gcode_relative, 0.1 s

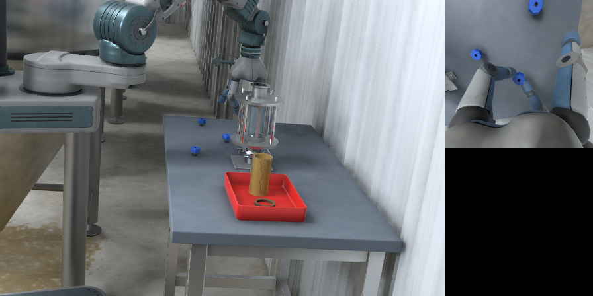R 635 147 76, 1 0 -100, 95 31 1, 21, tips 0 -20 156, 107 0 151, 0 20 157, -109 0 150. Camera -151 -1603 577, 36 88 -31, 93 -35 10

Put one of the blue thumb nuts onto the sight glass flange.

G91 G1 X-1.5 Y-8.8 Z19.8 A0.3 B0.4 C1.6 S6.5
M100 (index) 1.9 0.0 -1.9
M100 (ring) 0.4 0.0 0.9
